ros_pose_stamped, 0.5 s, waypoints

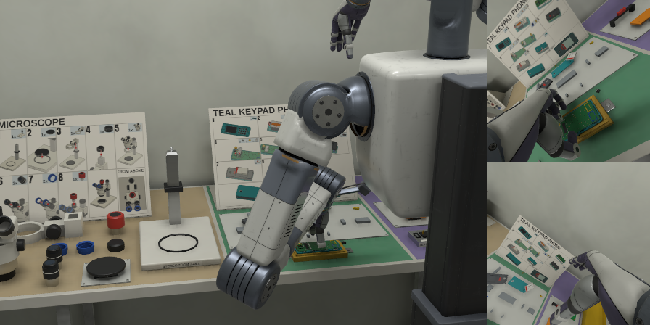R 543 29 1251, 0 0 -100, 100 0 0, 96, tips 15 -12 123, 21 106 124, 4 106 125, -13 107 122, -28 104 102. L 368 135 813, 0 0 -100, -100 0 0, 29, tips 16 -16 107, 16 -77 107, 7 -44 74, -10 -40 65, -22 -39 59. Base. Camera -1024 553 1530, 93 -16 -33, -17 -99 -1
right_pose: {position: {x: 0.5430, y: 0.0294, z: 1.2509}, orientation: {x: -0.707, y: -0.707, z: 0.000, w: 0.000}}
right_gripper: {position: 0.0960}
right_thumb: {thumb_x: 0.0149, thumb_y: -0.0120, thumb_z: 0.1231}
right_index: {index_x: 0.0211, index_y: 0.1056, index_z: 0.1242}
right_middle: {middle_x: 0.0039, middle_y: 0.1063, middle_z: 0.1253}
right_ring: {ring_x: -0.0125, ring_y: 0.1067, ring_z: 0.1216}
right_little: {little_x: -0.0281, little_y: 0.1044, little_z: 0.1022}
left_pose: {position: {x: 0.3676, y: 0.1349, z: 0.8126}, orientation: {x: 0.707, y: -0.707, z: -0.002, w: 0.000}}
left_gripper: {position: 0.0295}
left_thumb: {thumb_x: 0.0158, thumb_y: -0.0162, thumb_z: 0.1070}
left_index: {index_x: 0.0161, index_y: -0.0773, index_z: 0.1074}
left_middle: {middle_x: 0.0065, middle_y: -0.0439, middle_z: 0.0739}
left_ring: {ring_x: -0.0096, ring_y: -0.0401, ring_z: 0.0655}
left_little: {little_x: -0.0216, little_y: -0.0393, little_z: 0.0592}
base: {forward: 0.0000, left: 0.0000, turn_left: 0.000}

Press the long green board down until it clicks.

right_pose: {position: {x: 0.5429, y: 0.0294, z: 1.2510}, orientation: {x: -0.707, y: -0.707, z: 0.000, w: 0.000}}
left_pose: {position: {x: 0.3677, y: 0.1349, z: 0.8106}, orientation: {x: 0.707, y: -0.707, z: -0.002, w: 0.000}}
left_gripper: {position: 0.0184}
left_thumb: {thumb_x: 0.0163, thumb_y: -0.0222, thumb_z: 0.1065}
left_index: {index_x: 0.0169, index_y: -0.0672, index_z: 0.1074}
left_middle: {middle_x: 0.0065, middle_y: -0.0439, middle_z: 0.0741}
left_ring: {ring_x: -0.0096, ring_y: -0.0398, ring_z: 0.0651}
left_little: {little_x: -0.0211, little_y: -0.0388, little_z: 0.0588}
base: {forward: 0.0000, left: -0.0002, turn_left: 0.000}
